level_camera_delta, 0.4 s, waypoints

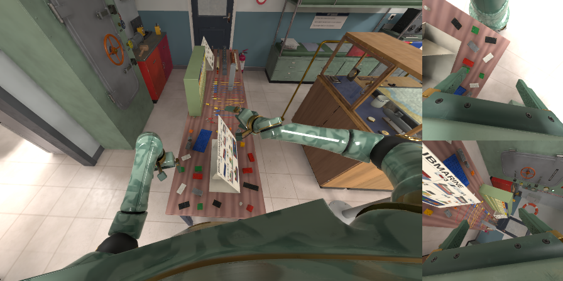R 109 446 484, -45 46 77, -61 -78 12, 110. L -201 577 271, 0 100 0, -97 0 -23, 110. Base. Camera 891, 0 79 62, 100 0 0

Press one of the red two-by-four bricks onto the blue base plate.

R572557462440563521500 L500500500 B500500500
